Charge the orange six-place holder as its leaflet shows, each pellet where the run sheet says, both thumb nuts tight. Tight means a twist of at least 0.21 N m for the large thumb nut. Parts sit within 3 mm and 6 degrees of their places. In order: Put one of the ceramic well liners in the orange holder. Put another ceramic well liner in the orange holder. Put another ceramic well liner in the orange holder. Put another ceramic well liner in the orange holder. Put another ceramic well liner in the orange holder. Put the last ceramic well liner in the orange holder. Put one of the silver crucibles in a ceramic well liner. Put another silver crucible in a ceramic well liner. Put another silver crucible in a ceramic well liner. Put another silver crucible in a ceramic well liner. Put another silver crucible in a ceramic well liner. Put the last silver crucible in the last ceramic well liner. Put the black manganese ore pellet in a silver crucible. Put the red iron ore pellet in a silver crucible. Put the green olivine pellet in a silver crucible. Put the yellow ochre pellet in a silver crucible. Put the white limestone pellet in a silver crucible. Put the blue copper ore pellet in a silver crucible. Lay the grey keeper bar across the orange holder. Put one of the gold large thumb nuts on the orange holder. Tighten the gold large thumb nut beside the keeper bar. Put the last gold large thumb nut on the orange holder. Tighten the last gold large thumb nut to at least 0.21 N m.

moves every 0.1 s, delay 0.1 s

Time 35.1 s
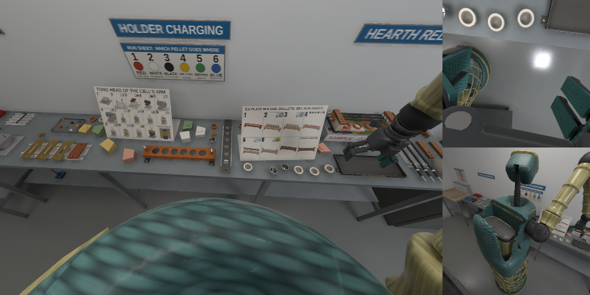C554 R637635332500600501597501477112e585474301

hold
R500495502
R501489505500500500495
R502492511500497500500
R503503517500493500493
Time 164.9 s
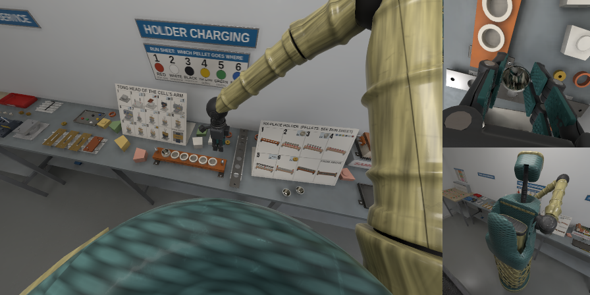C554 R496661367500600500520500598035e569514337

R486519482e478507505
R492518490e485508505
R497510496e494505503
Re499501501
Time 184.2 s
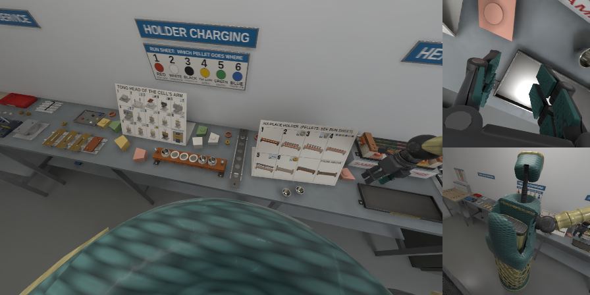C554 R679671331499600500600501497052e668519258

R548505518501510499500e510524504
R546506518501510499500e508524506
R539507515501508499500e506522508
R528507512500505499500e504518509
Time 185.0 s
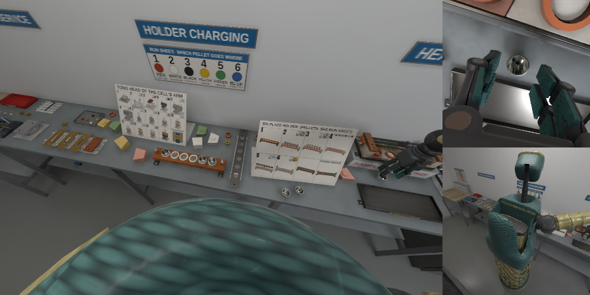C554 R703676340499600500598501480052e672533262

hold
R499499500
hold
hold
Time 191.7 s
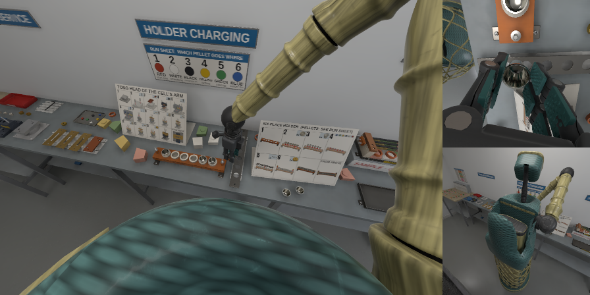C554 R506657353500600499547500588033e568503331

R447499511501491501500e472516512
R446501511500490501500e470517512
R448504511500490500500e470520513
R453508510500491500500e471522512
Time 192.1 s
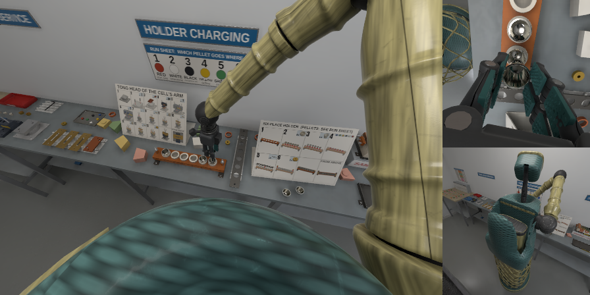C554 R486657358500600500536500593033e559508335

R460511509501493501500e474521510
R468515507501494501500
R476518505500494501500
R485520502500496500500
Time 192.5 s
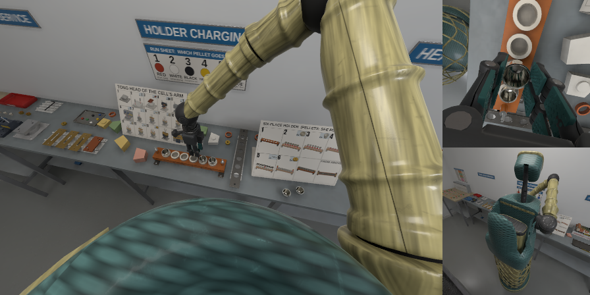C554 R468661362500600500525500597033e547518340

R493519501501498500500
R497512500
R500504500
hold
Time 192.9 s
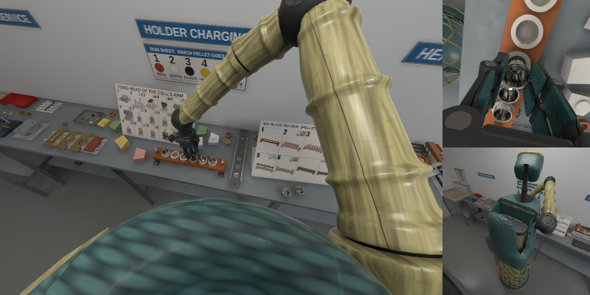C554 R463669362500600500521500598033e542524342

hold
hold
hold
R499501500
R499503500
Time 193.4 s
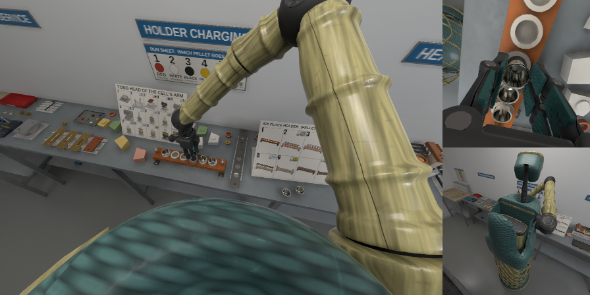C554 R463669363500600500521500598033e541524342

R499504500e502507503
R498505500e506511505
R498506500e507512505
R500506500e507511505
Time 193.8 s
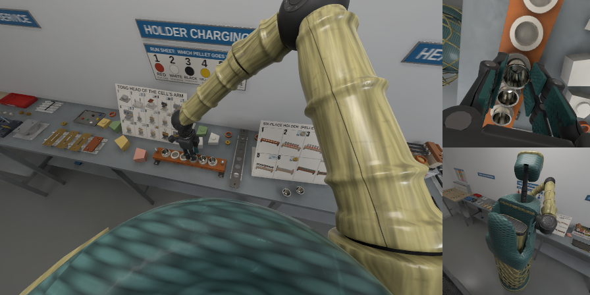C554 R463671363500600500521500598033e542527343

R500505500e506509504
R499505500
R499506499
R500505500
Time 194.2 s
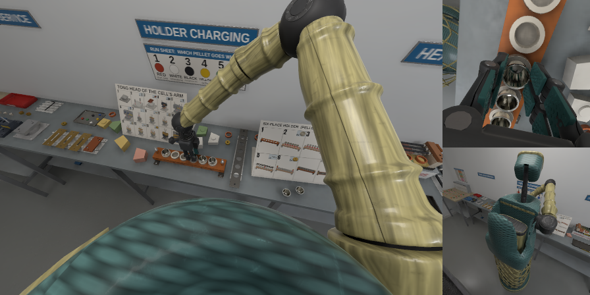C554 R463673363500600500521500598033e544531345

R500505500
R500505500
R499505500
hold
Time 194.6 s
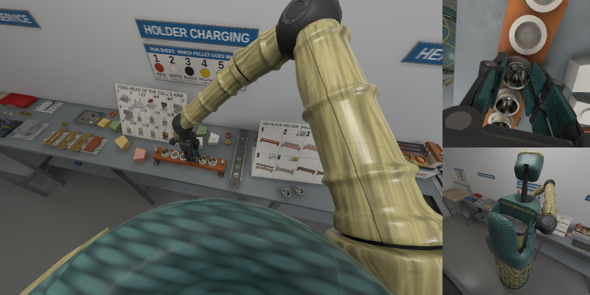C554 R463675363500600500521500598033e543532345

R499503500
R499500500
hold
hold
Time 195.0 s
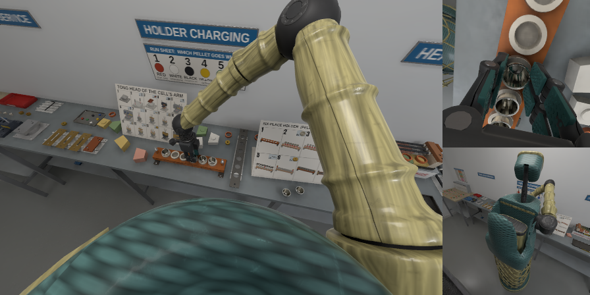C554 R463675363500600500521500598033e543532345

hold
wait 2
R499500500500499501513
hold
R500500500500500500500
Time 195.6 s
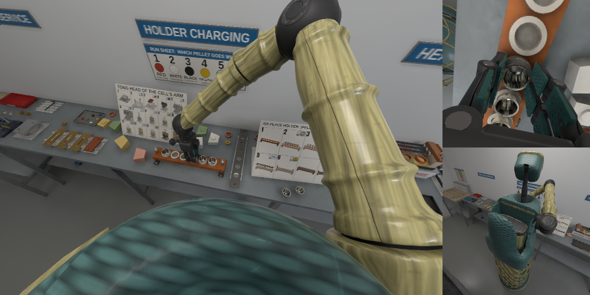C554 R463675363500600500520500598047e543532345

hold
R500496500
R500490500
R500485500
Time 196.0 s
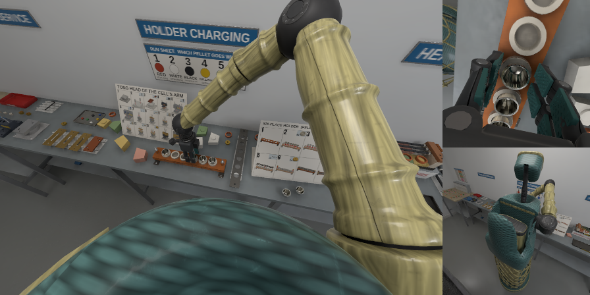C554 R463674363500600500520500598046e544530344

R500485500
R500489500
hold
hold
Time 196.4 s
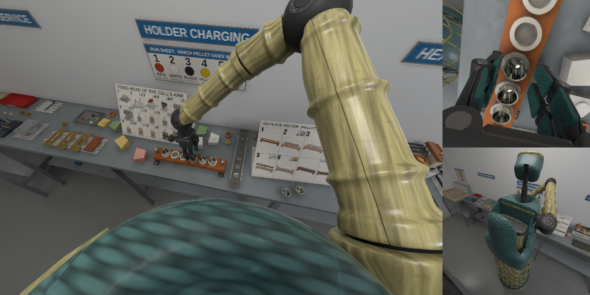C554 R463669363500600500520500598046e545527343

R499500500500500500474
hold
hold
hold
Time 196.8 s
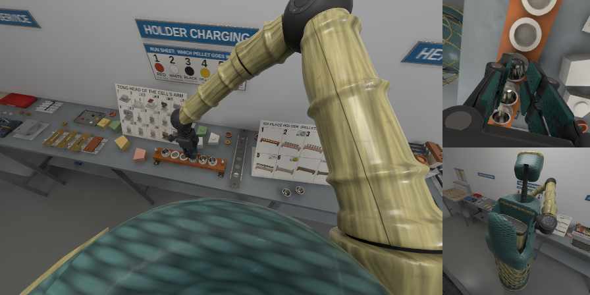C554 R463669363500600500520500598020e545527343

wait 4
R501500500
hold
hold
hold
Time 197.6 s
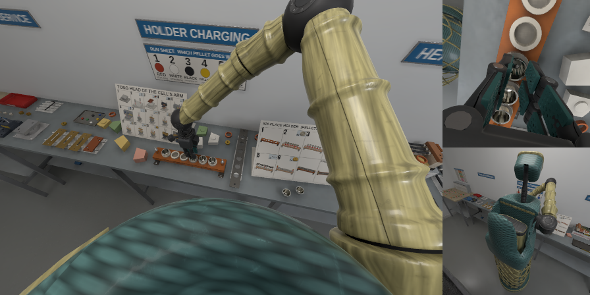C554 R463669363500600500520500598020e545527343

R500501499
R500503499
R500505500
R499505500
R499505500
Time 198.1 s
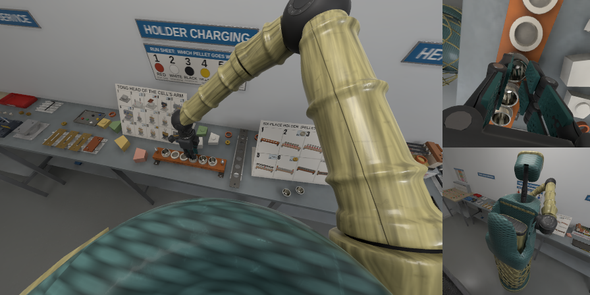C554 R463671363500600500520500598020e544528344

R500505500
R500505500e502507503
R500505500e502507503
R500504500e500504501
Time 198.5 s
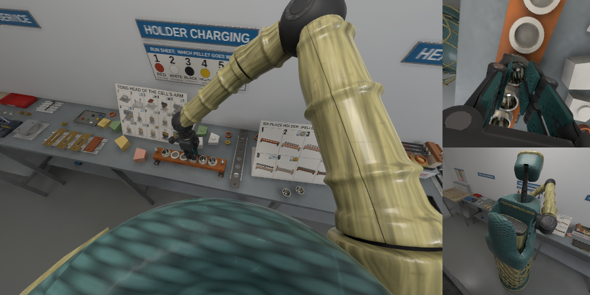C554 R463673363500600500520500598020e544531345

R500502500e499501500
Re499500500
hold
hold
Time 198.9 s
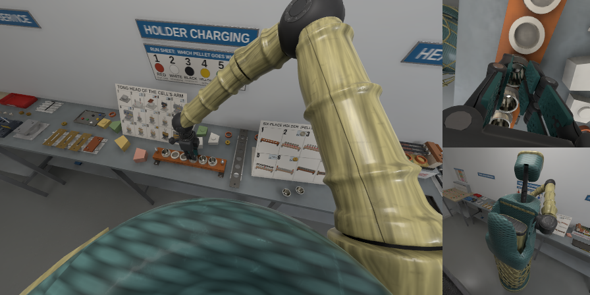C554 R463673363500600500520500598020e544531345

hold
R500499499
R502492499
R506483498
R513480496
R522483493499500500503
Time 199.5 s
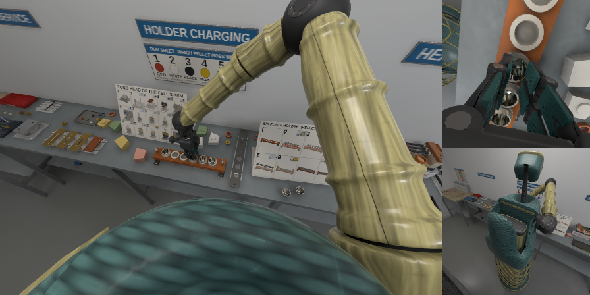C554 R464670362500600500520500598020e546528343

R533486491e528483494
R541490488500500500506e533481492
R548494485e534482491
R551498483e535485491
